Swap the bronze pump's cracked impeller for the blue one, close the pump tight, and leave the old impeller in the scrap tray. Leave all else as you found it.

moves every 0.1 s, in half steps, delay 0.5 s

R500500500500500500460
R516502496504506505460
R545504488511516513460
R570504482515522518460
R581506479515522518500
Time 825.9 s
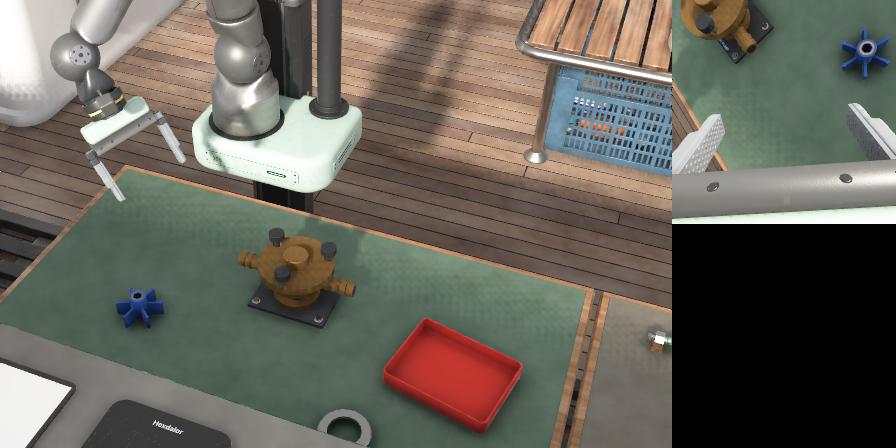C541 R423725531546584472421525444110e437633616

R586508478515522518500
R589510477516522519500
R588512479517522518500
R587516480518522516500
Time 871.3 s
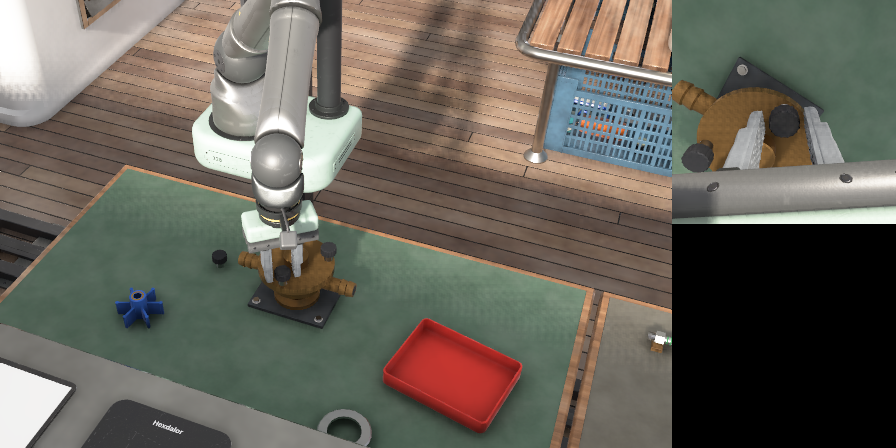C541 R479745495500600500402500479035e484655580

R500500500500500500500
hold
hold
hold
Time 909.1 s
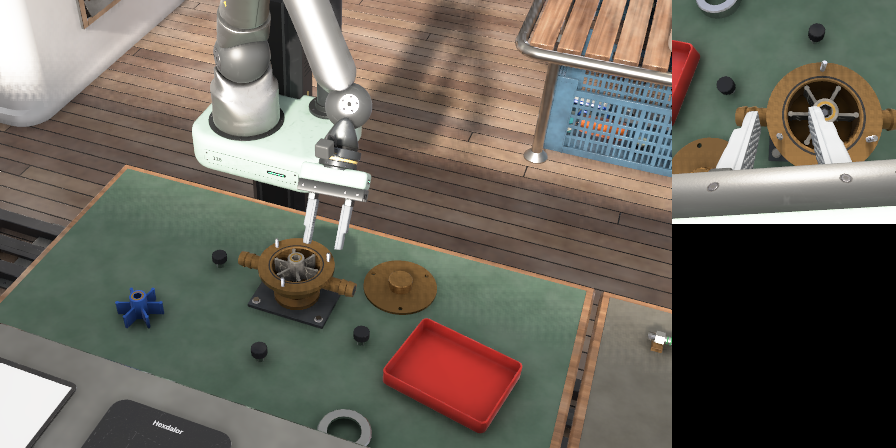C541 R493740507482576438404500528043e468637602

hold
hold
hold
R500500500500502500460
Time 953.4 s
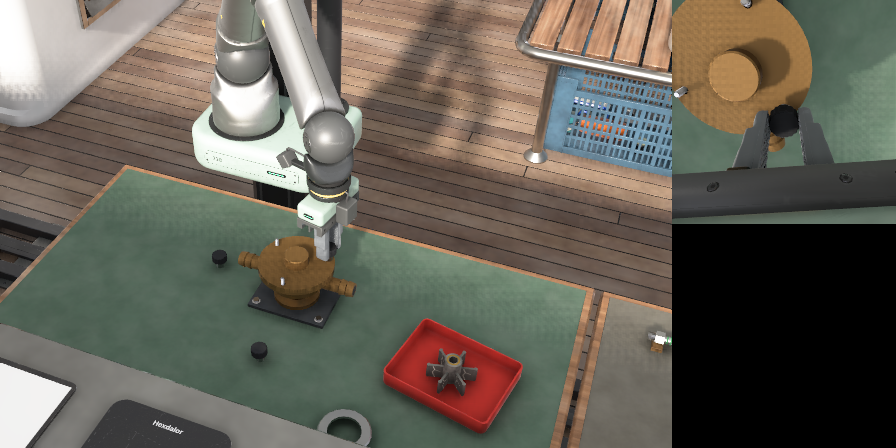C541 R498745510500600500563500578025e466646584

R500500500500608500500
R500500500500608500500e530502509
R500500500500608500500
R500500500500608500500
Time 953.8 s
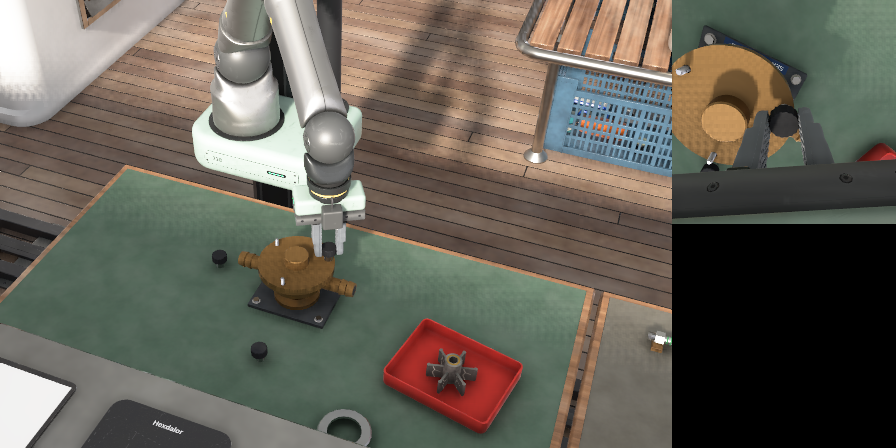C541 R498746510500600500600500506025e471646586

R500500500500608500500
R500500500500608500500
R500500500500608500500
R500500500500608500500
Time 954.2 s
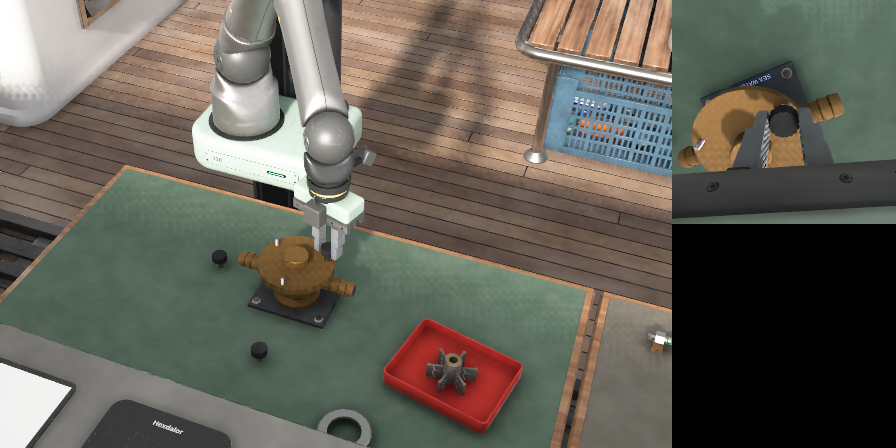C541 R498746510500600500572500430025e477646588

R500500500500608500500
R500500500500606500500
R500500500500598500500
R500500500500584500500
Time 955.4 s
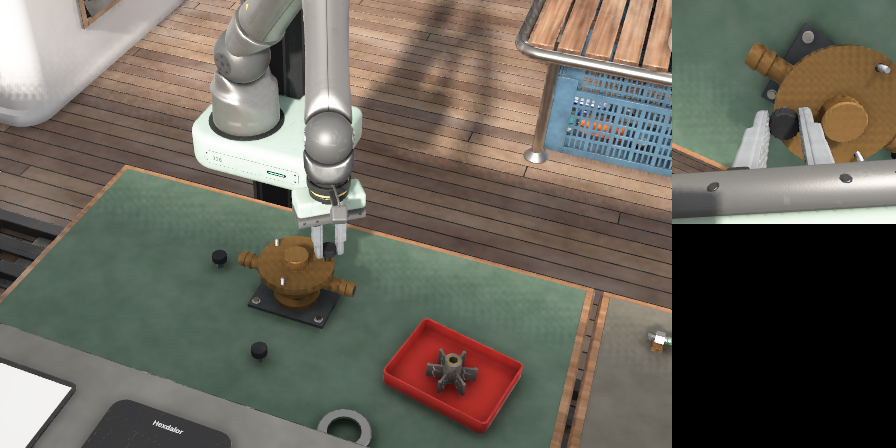C541 R498746509500600499403500475025e491650592

hold
hold
hold
hold
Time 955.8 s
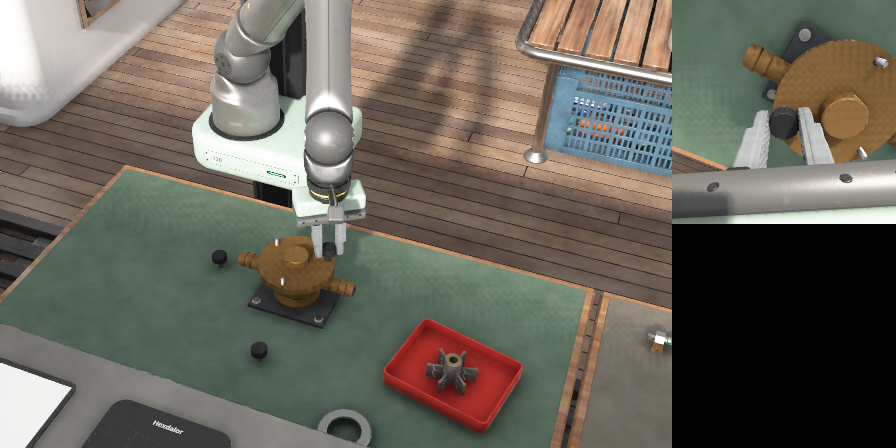C541 R498746510500600499402500478025e492650593

R500484500500458500500
R498466496500414500503
R484462481500402500500
R473470463500402500500
R461490448500402500500
R455508440500402500500
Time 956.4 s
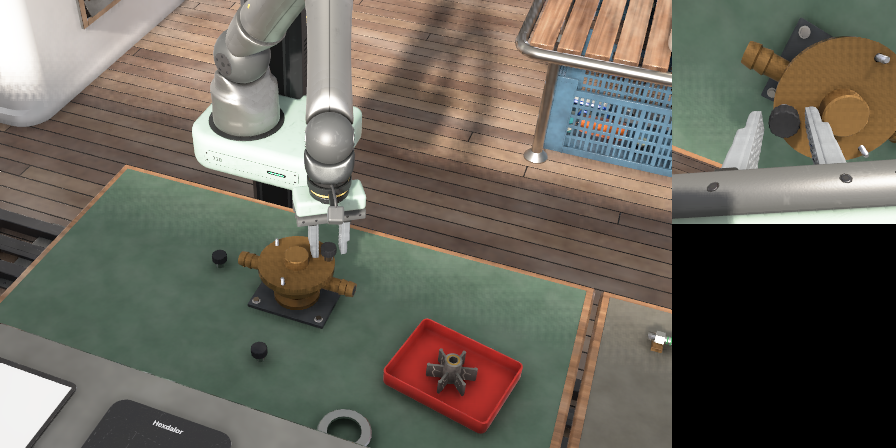C541 R498746510500600500402500479037e493650593

R452516436501400498500
R452516436501400498500
R452516436500402500500
R454520437500402500500
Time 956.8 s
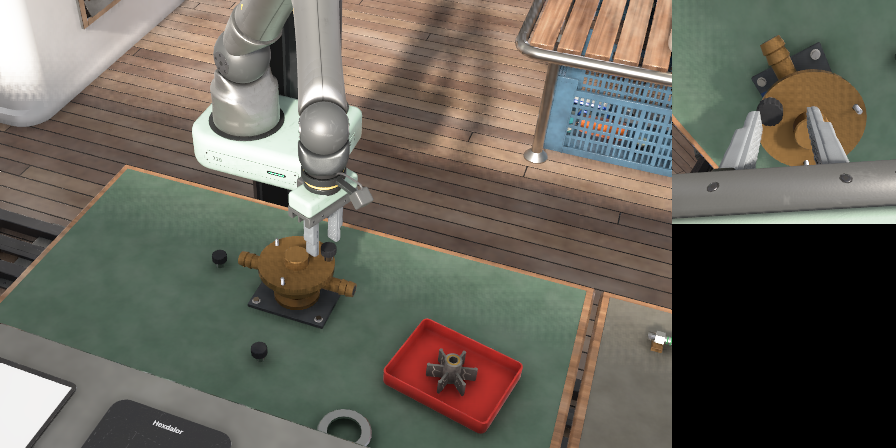C541 R495739506500600500439500421040e485648590

R455526440498402499500
R457536443498402499500
R465550453500400500500
R473562463500400500500
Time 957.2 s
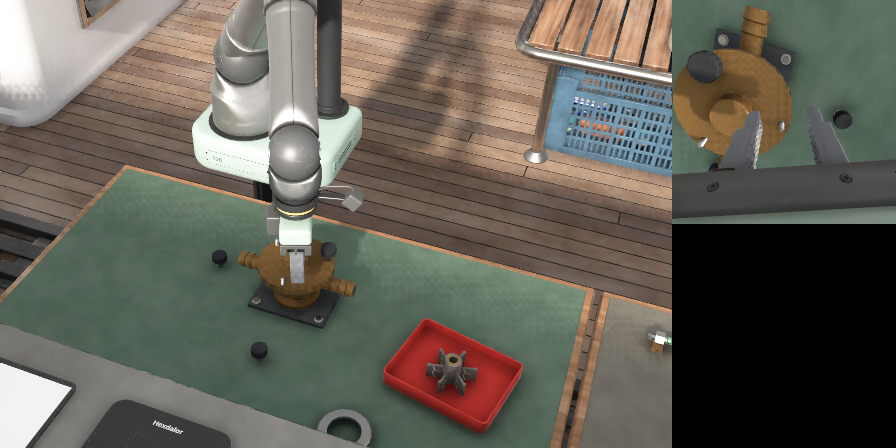C541 R484741492500600500511500401040e477654577

R484558476498402499500
R493548489498410499500
R499528497500444500500
R500510500
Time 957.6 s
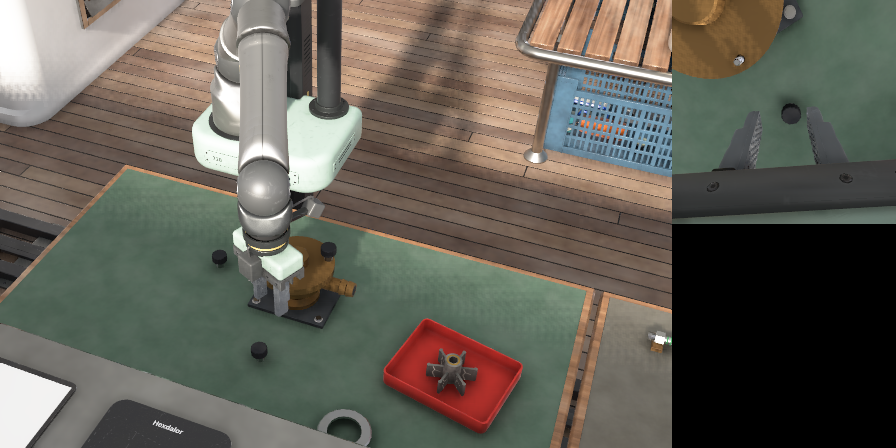C541 R474747478500600500576500435040e468663565

hold
R500498500499500502500
R500500500
R500504500
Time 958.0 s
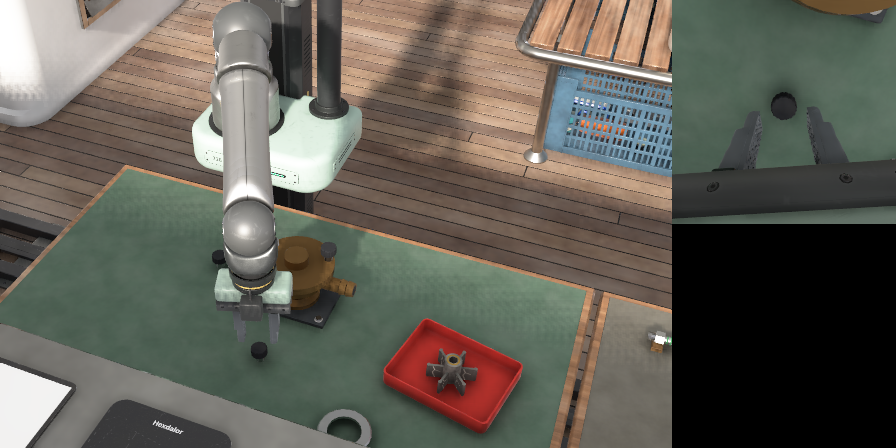C541 R470759473500600500600500503040e462671558

R500520500
R500534500
R500530500
R500516500
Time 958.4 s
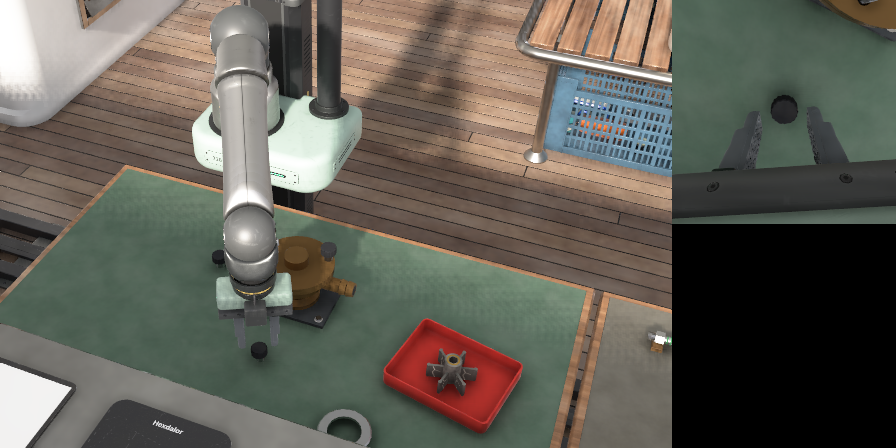C541 R470761473500600500599500512040e461671557

hold
hold
R500500500500500500460
hold
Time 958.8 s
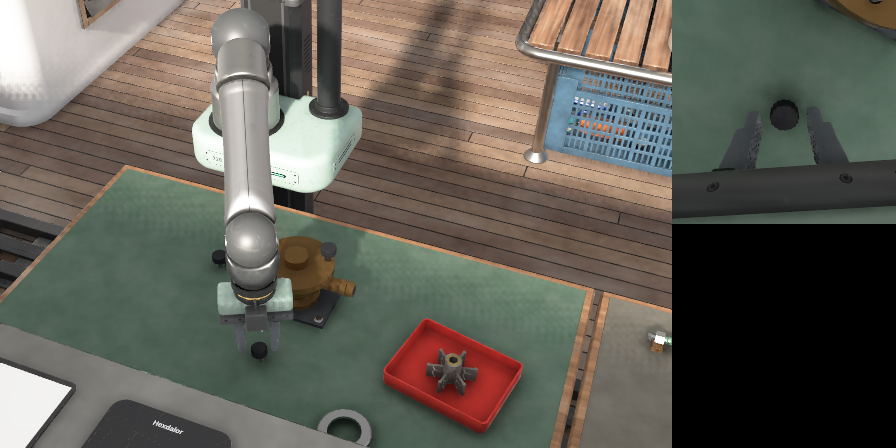C541 R470765473499600500599501512040e462673556

hold
hold
hold
hold
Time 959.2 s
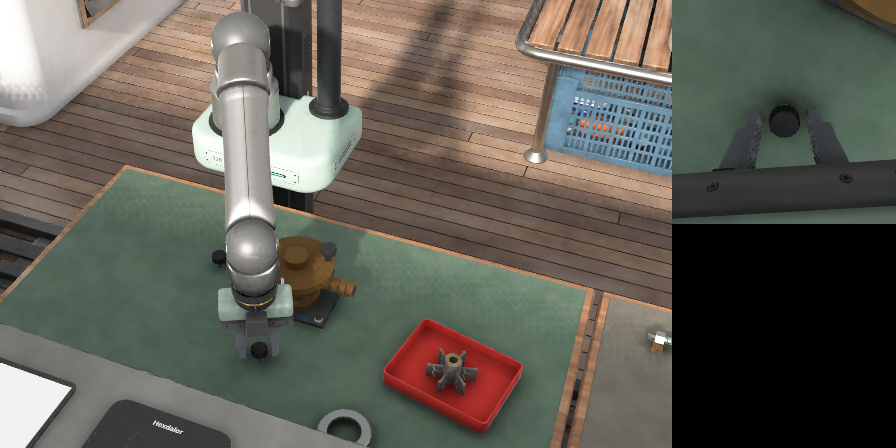C541 R470767473499600500599501511040e462674556

R500484500500468500500
R500466500501434498500
R499454502501416498500e482482510
R501450503500406500500e484480511
R502442504500402500500e480480514
R501442505500402500500
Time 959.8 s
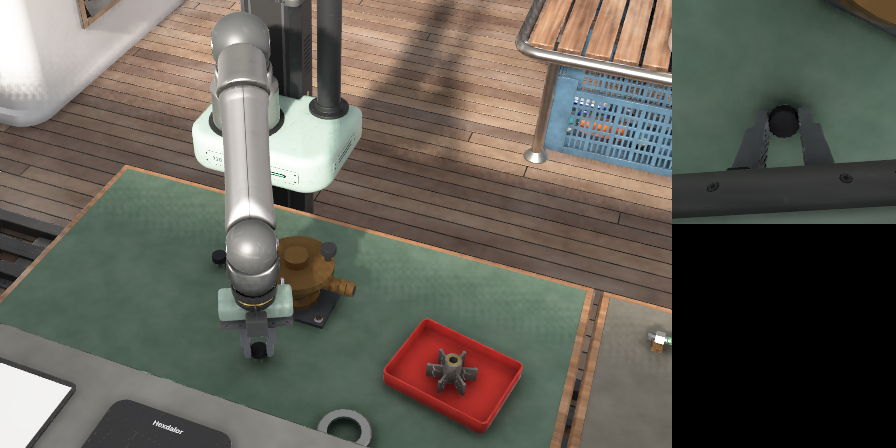C541 R470767473499600500599501511025e462674556

R504442509500400500500
R505442515500400500500
R508444521500400500500
R511450528500402500500
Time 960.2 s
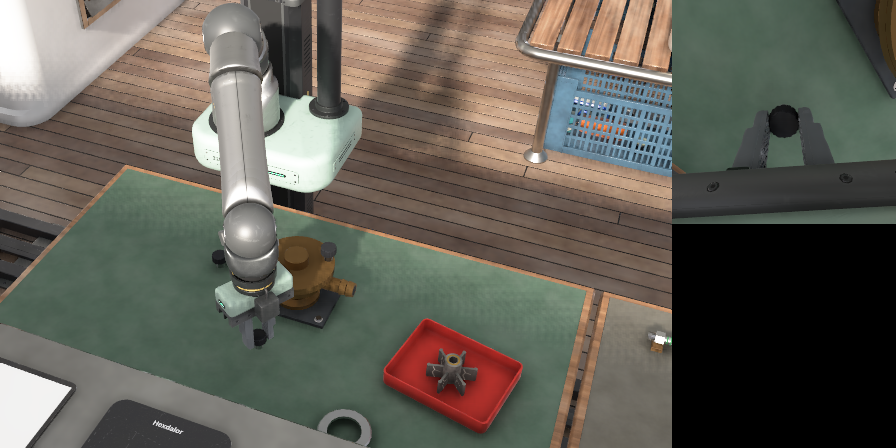C541 R471757473500600500575500566025e458670558

R517462538501400498500
R519474546501400498500
R522486553500400500500
R523498554500400500500
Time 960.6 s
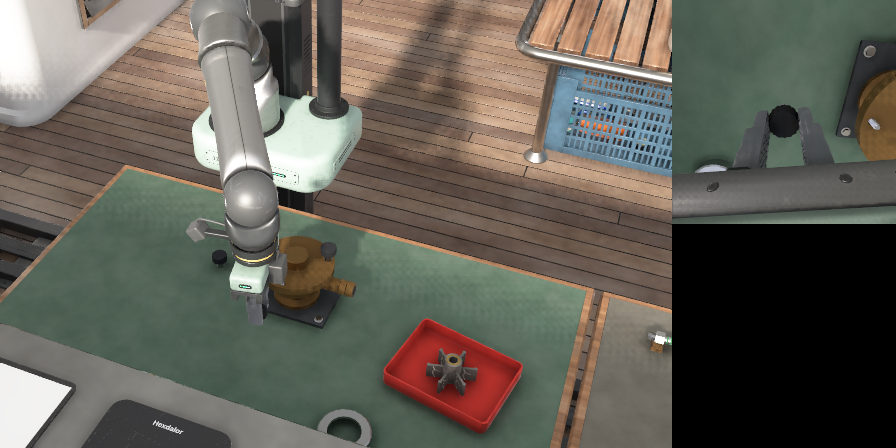C541 R471744475500600500508500600025e453665561

R520510547500400500500
R514520539500402500500
R509526524500402500500
R504524509502408501500
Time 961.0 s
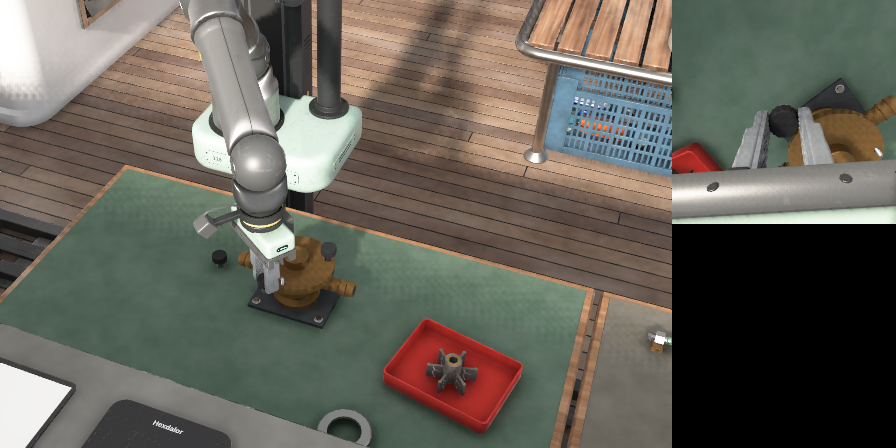C541 R475736483500600500436500577025e448658568

R502516501503444499500
R500506500501480498500
hold
R500500500
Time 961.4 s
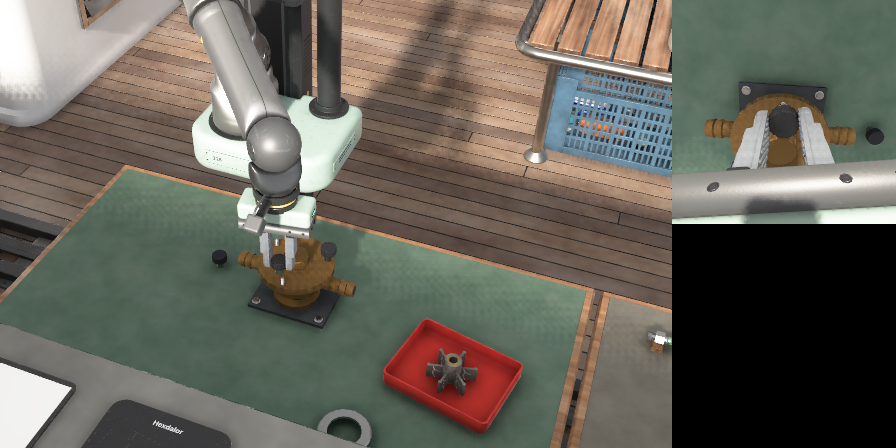C541 R479737494500600500401500512025e444653573

hold
R501504498
R501510498
R500514500
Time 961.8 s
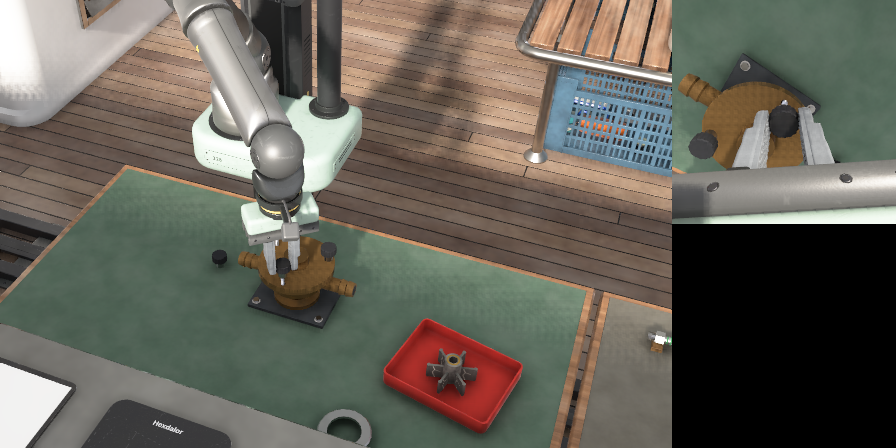C541 R479741495500600500406500467025e440655572

R499514502
R500514500
R500514500500508500500
R500508500500542500500
R501504498500578500500
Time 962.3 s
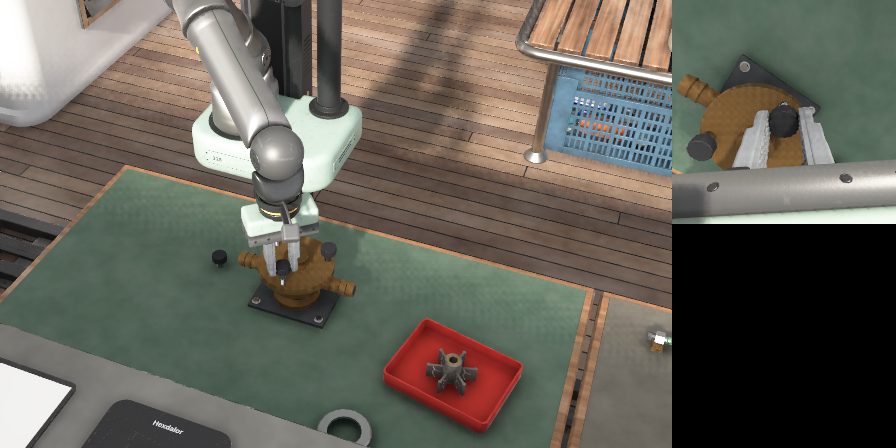C541 R479742495500600500406500467025e440655571

R500504500499598502500
R500504500499606502500
R500504500500608500500
R500504500500608500500
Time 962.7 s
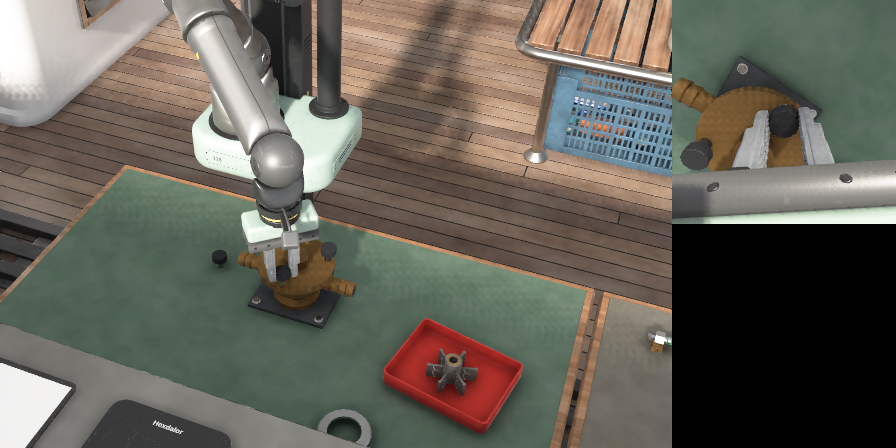C541 R479745495500600500405500469025e440656570

R500504500500610500500
R500504500500610500500
R500504500502610501500
R500504500502610501500
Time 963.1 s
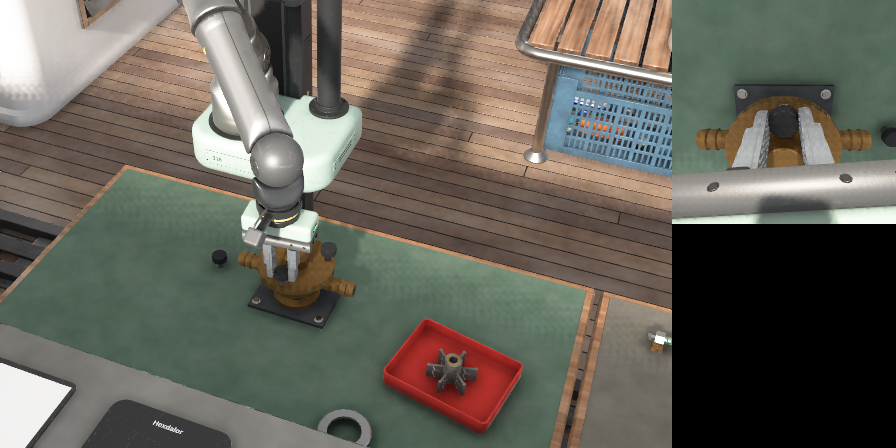C541 R479745495500600500407500537025e445654572

R500504500500610500500
R500504500500608500500
R500504500502610501500
R500504500502610501500e535500505
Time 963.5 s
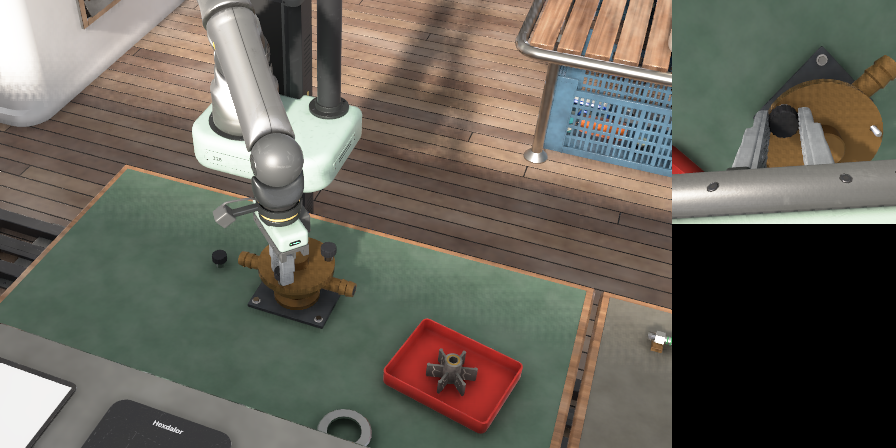C541 R479745495500600500464500593025e451652574

R500504500500610500500
R500504500500610500500
R500504500500610500500
R502504501500608500500
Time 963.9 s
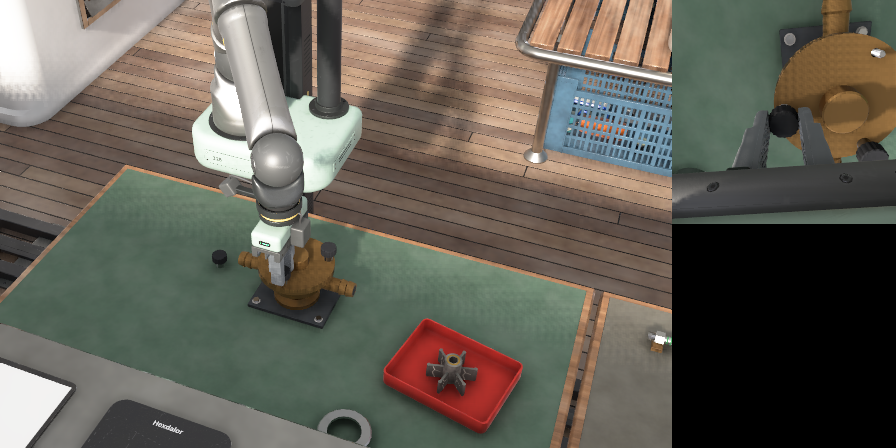C541 R479745495500600500545500589025e457651575

R502504501500610500500
R502504501500610500500
R502504501500610500500
R502504501500610500500
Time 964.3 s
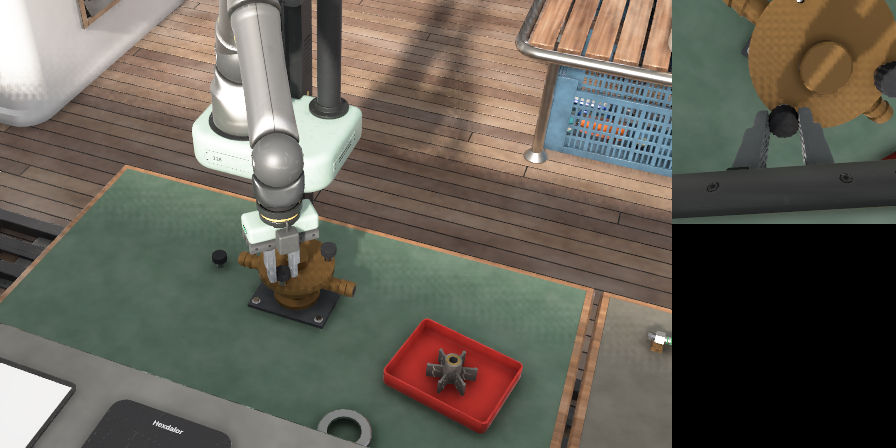C541 R479745495500600500596500527025e464651577

R502504501500608500500
R502504501500608500500
R502504501500610500500
R502504501500610500500
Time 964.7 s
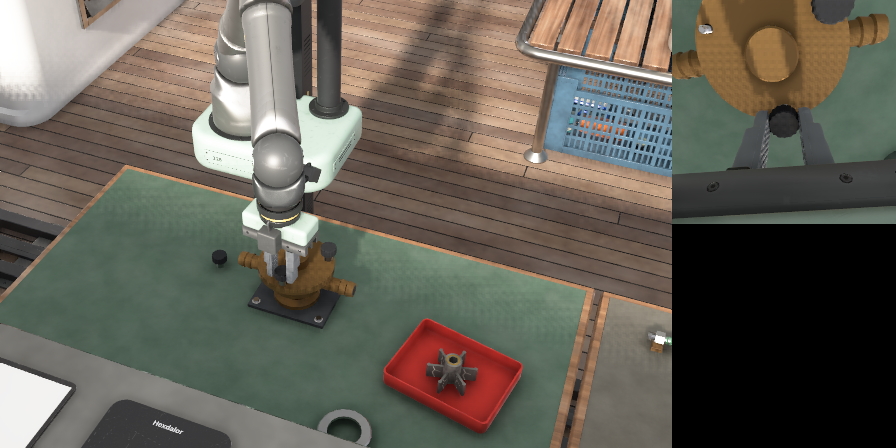C541 R479745495500600500585500447025e469651578

R502504501500608500500
R502504501500610500500e536512503
R502504501500610500500
R502504501500608500500
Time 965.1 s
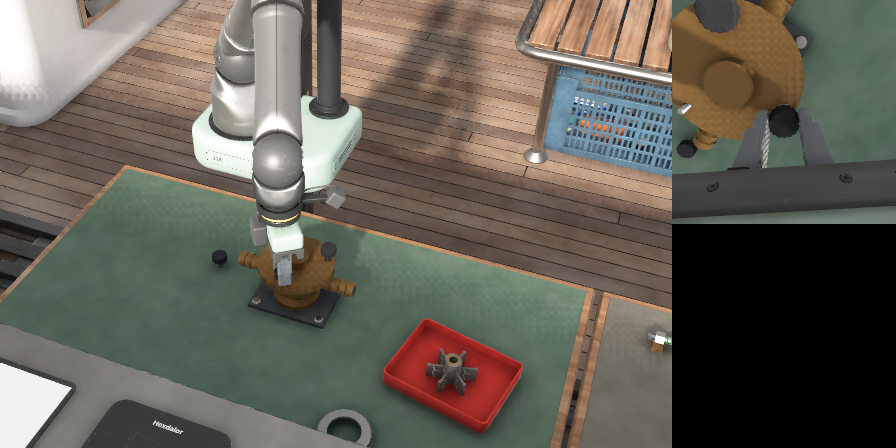C541 R479745495500600500518500402025e475652578

R502504501500604500500
R500504500500592500500
R500504500500556500500
R500504500500520500500
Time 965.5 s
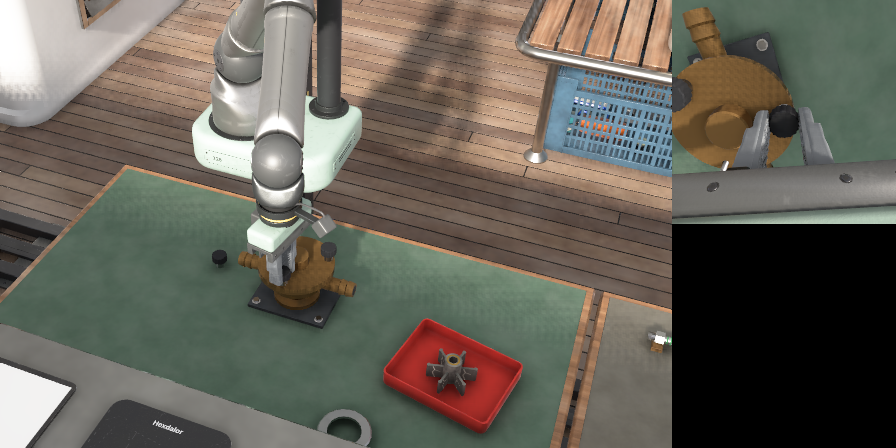C541 R479745495500600500439500421025e481654579

hold
hold
R500504500500500500510
hold
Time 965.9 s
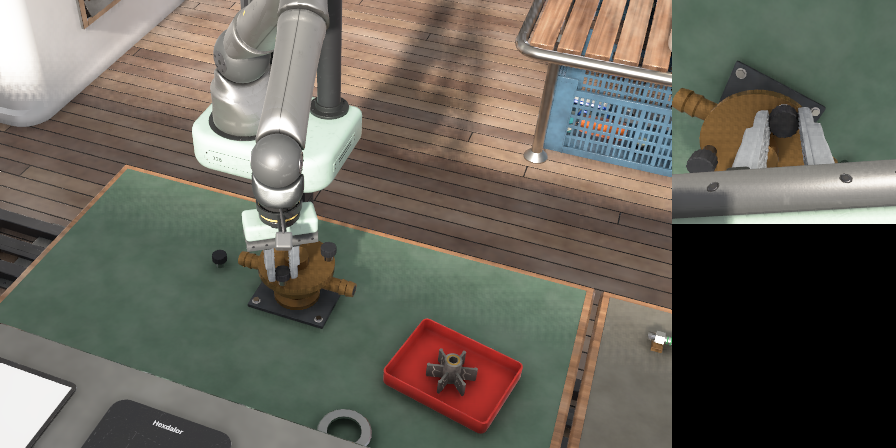C541 R479745495500600500401500485025e487656580

hold
hold
R500498500500478500500
R500498500500440500500
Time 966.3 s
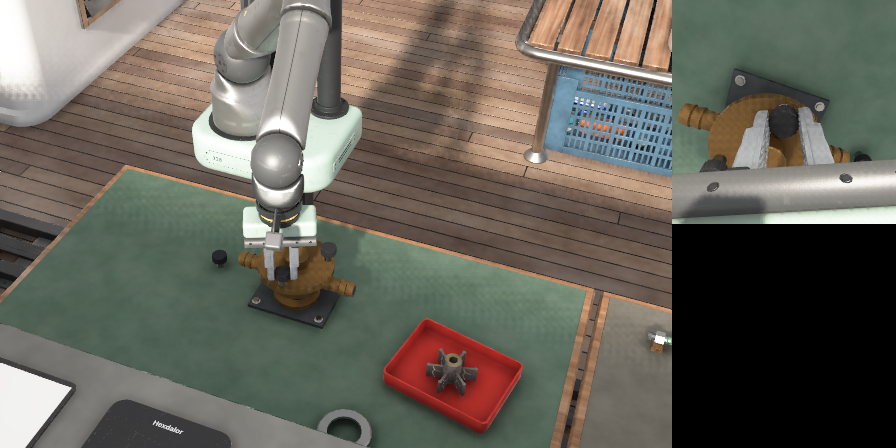C541 R479745495500600500400500494025e488657580

R500500500500410500500
R503500499500398500500
R500500500500394500500
R500498500500392500500
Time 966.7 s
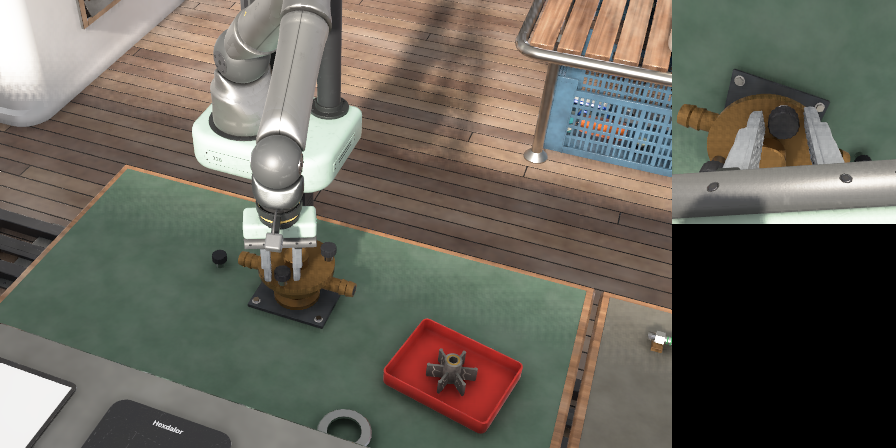C541 R479746495500600500400500492035e488657580

R500500500500392500500
R500500500500392500500
R500500500500392500500
R500500500501392498500
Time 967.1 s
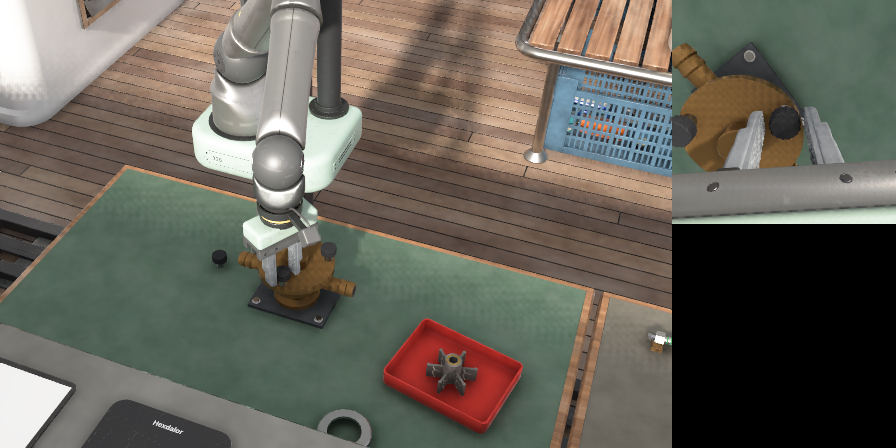C541 R480746495500600500428500430035e483655579

R500500500501392498500
R498498499500392500500e480496497
R500498500500392500500
R500500500500392500500
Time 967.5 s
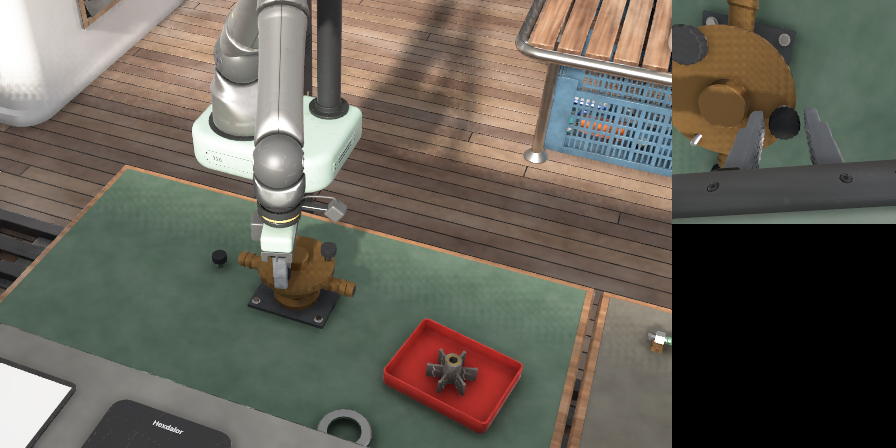C541 R479745495499600500503500400035e477652579

R500500500500392500500
R502500501500392500500
R500500500500392500500
R500500500500392500500
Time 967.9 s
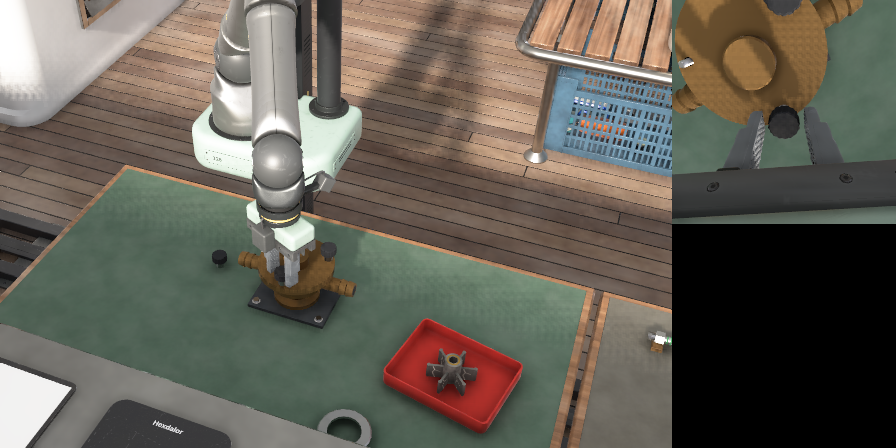C541 R479745495500600500576500435035e471651578

R500500500500392500500
R500500500500392500500
R500500500500392500500
R500500500500392500500
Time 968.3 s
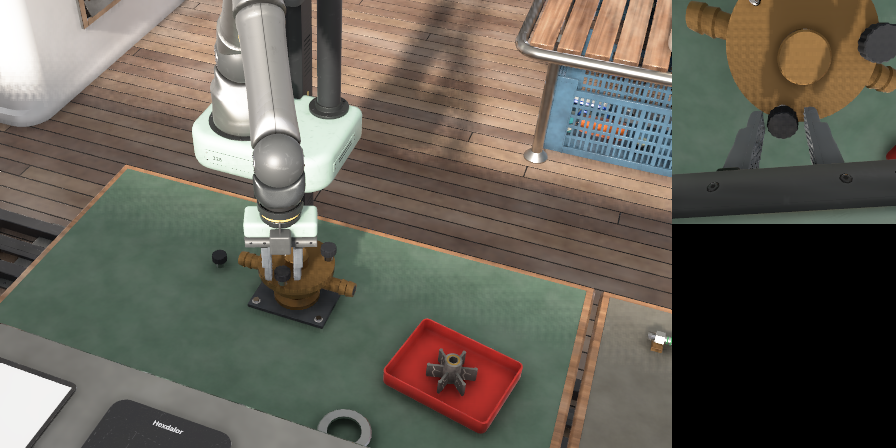C541 R480745495500600500599500513035e465651577

R499500502500392500500
R498500499500392500500
R498500499500394500500
R500500500500392500500
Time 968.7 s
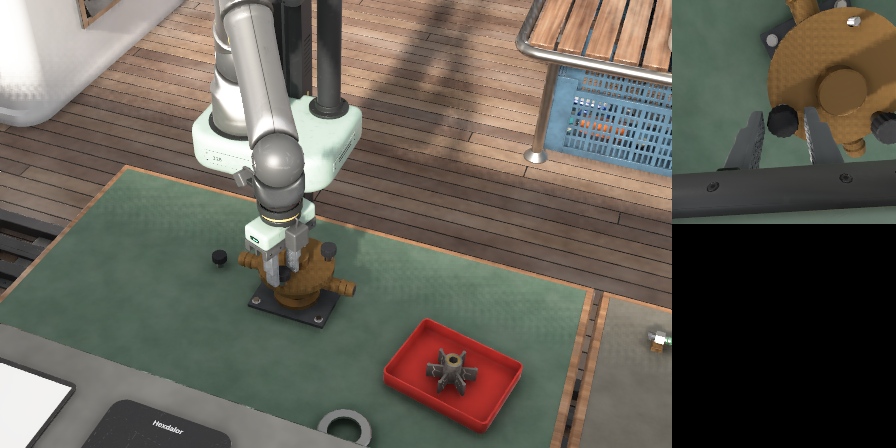C541 R480745495500600500557500582035e459651576

R500500500500392500500
R500500500500392500500
R500500500500392500500e480506495
R500500500500392500500
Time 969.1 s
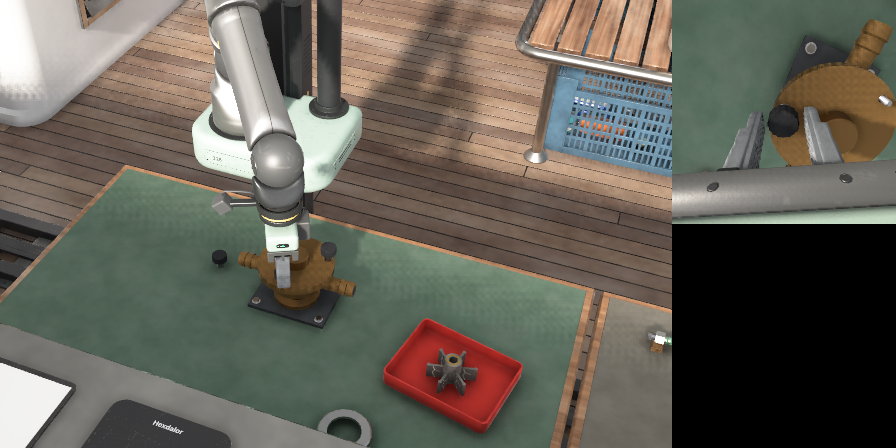C541 R479745495500600500478500598035e453652574

R500500500500396500500
R500500500500402500500
R500500500500426500500
R500500500500466500500
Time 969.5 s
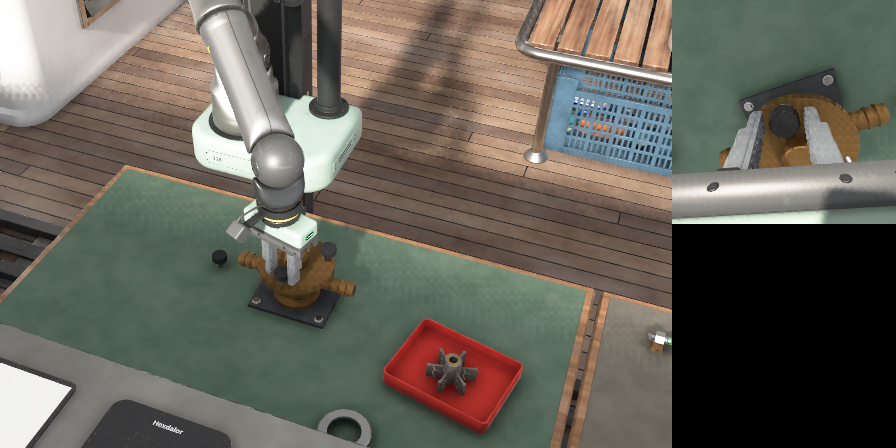C541 R479745495500600500413500549035e447653573

R500500500500492500500
hold
R500500500501500498465
hold
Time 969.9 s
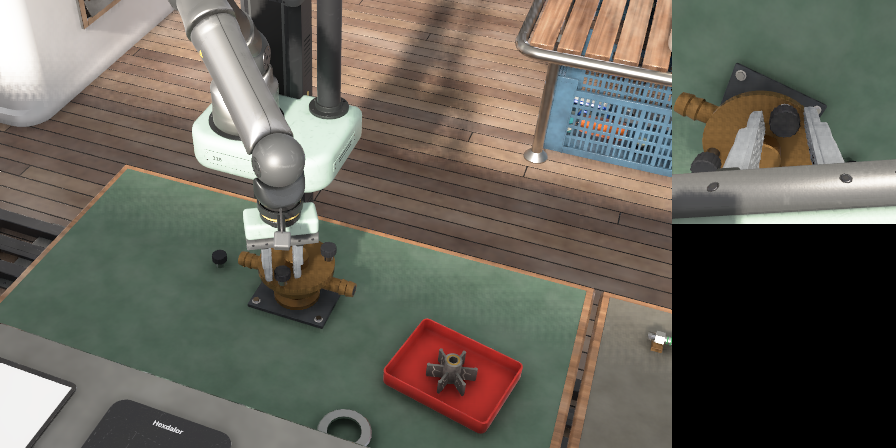C541 R480745495500600500403500475035e442655571

hold
hold
hold
hold
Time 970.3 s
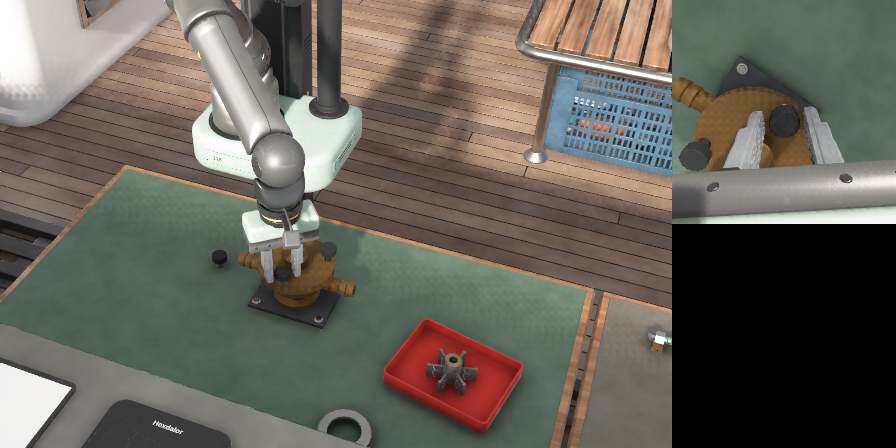C541 R479745495500600500406500467035e441656571

R500500500500542500500
R500500500500584500500
R500500500500600500500
R500500500500604500500
R500500500500608500500
R500500500500608500500
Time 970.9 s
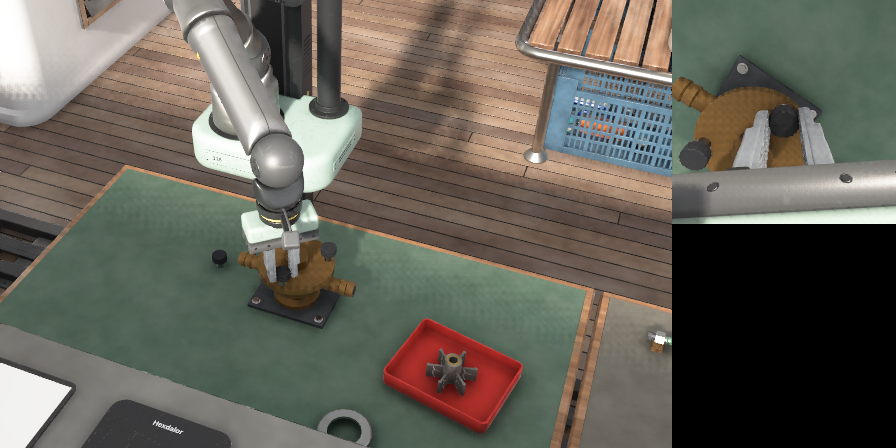C541 R479745495500600500404500471025e440656571

R500500500500608500500
R500500500500608500500
R500500500502608501500
R500500500502608501500
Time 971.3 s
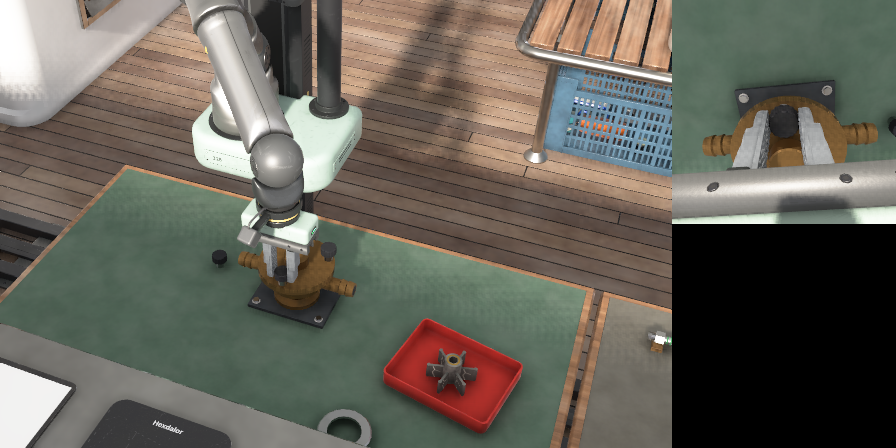C541 R479745495500600500411500546025e446654572

R500500500502608501500
R500500500502608501500
R500500500502608501500
R500500500502608501500
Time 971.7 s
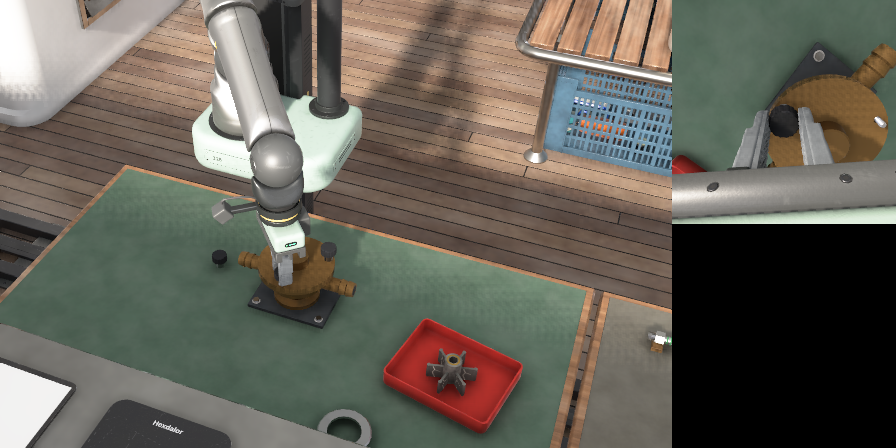C541 R479745495500600500475500597025e452652574

R500500500500608500500
R500500500500608500500
R500500500500608500500
R500500500500608500500
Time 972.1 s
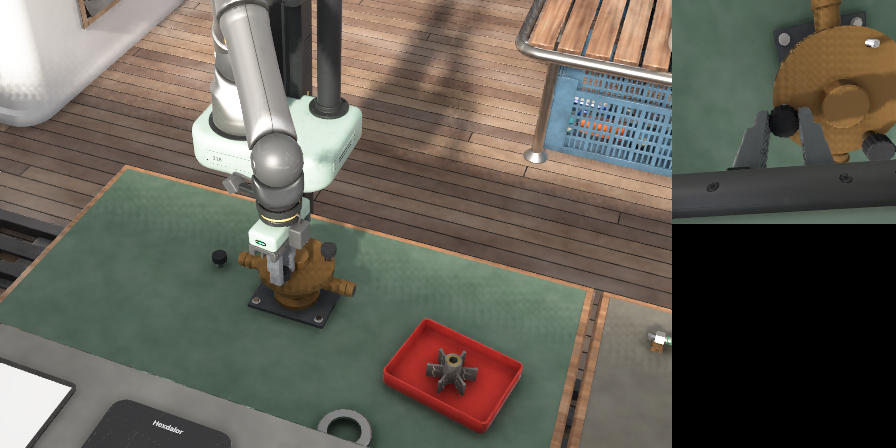C541 R479745495500600500555500584025e457651575

R502502501500608500500e532504505
R502502501500608500500
R502502501500606500500
R500502500500608500500
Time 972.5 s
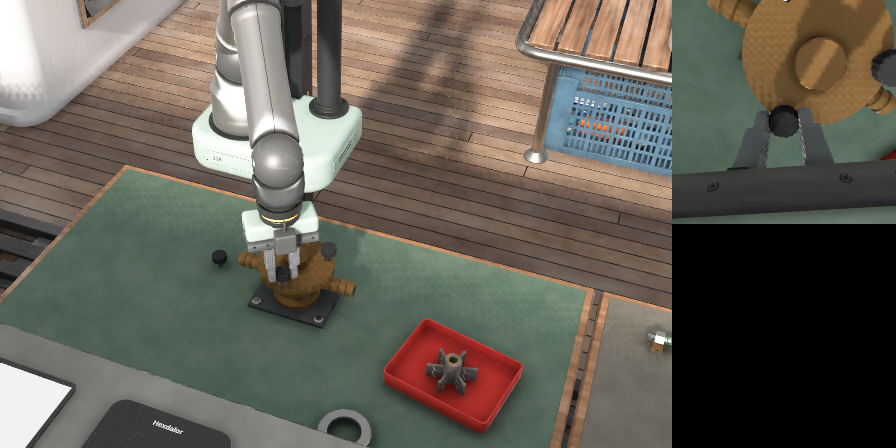C541 R479745495500600500599500516025e463651576

R500502500500608500500
R502502501500608500500
R502502501500608500500
R502502501500608500500
